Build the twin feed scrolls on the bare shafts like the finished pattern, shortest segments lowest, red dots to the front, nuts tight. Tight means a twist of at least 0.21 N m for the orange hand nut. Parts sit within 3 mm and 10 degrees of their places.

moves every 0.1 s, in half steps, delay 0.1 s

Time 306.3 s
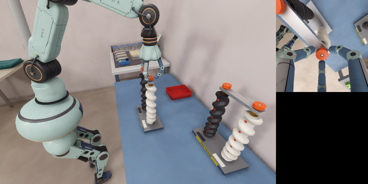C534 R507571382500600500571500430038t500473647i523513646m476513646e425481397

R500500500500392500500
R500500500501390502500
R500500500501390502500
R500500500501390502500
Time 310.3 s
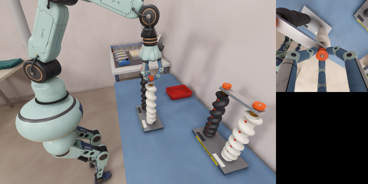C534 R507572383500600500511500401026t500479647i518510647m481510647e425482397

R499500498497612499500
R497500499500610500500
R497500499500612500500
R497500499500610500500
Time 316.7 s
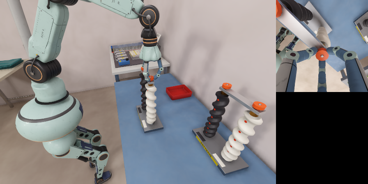C534 R507572383500600500531500405026t500479647i518510647m482511647e425481397

R500500500500612500500
R500500500499610498500
R497498499499610498500
R497498499499610498500i487494494
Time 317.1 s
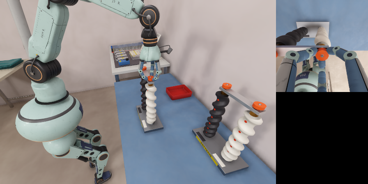C534 R507572383500600500450500413026t500479647i518510646m483510647e425481397

R498500501500610500500
R498500501500610500500
R500498500499604498500
R498498501499564498500
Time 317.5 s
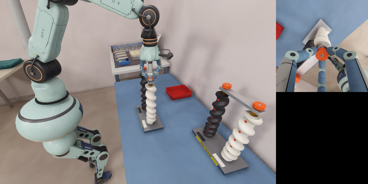C534 R507572383500600500403500475026t500479647i518510646m482510646e425481397

R498500501500524500500
hold
hold
R498498501500496500500t500507497i490496496m508494496
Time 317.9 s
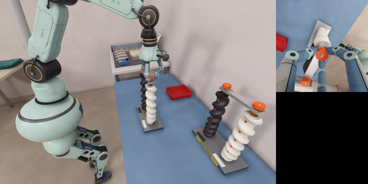C534 R507572383500600500401500486026t500478647i518510646m482510646e425481397

R500498500500488500500t500502499i497499499m503498499
R500498500501452502500t500499500i501500500m499501500
R498498501499412503500t500497500i503501500m498502500
R500498500500392500500t500495500i505502500m496504500
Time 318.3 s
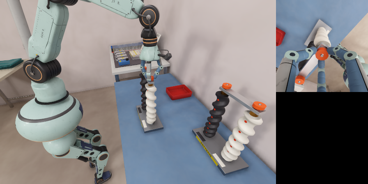C534 R507572383500600500412500453030t500477647i519512647m480510647e425482397

R500500500500388500500t500495500i505502500m495504500
R500500500500392500500i505502500m496503500
R500500500501390502500t500499500i502501500
R500500500501390502500
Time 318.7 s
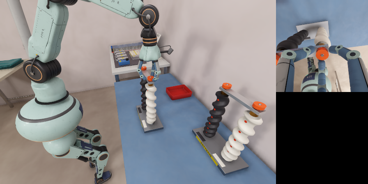C534 R507572383500600500476500403040t500472647i525514647m476514647e425481397

R500502500501390502500
R500500500501390502500
R500500500500390500500
R500500500500392500500
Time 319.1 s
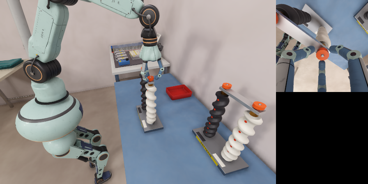C534 R507572383500600500555500417040t500472647i524514647m476514647e425481397

R500500500501390502500
R502500499501390502500
R502500499501390502500
R500500500501390502500
